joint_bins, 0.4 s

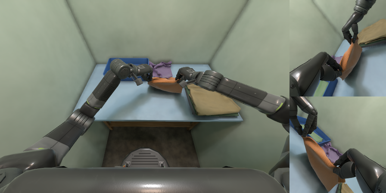R joints 65 62 -73 118 31 -50 57, 523 -211 165, 34 9 -94, 90 24 35, 0, tips 16 37 125, 22 54 127, 1 51 126, -13 47 122, -28 49 109. L joints 45 15 -38 101 44 -67 -2, 523 -28 172, 21 -25 -94, -60 73 -33, 0, tips 15 -40 125, 22 -53 126, 4 -53 125, -13 -47 122, -28 -48 110. Torso joints 310. Base. Head 0 52. Camera 81 -2 593, 59 0 -80, 0 -100 0

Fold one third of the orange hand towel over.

141 124 132 140 122 121 137 0 128 128 128 128 128 128 128 128 128 128 128 128 128 128 128 127 135 144 153 114 126 150 0 128 128 128 128 128 128 128 128 128 128 128 128 128 128 128 127 128 128 128 128 128
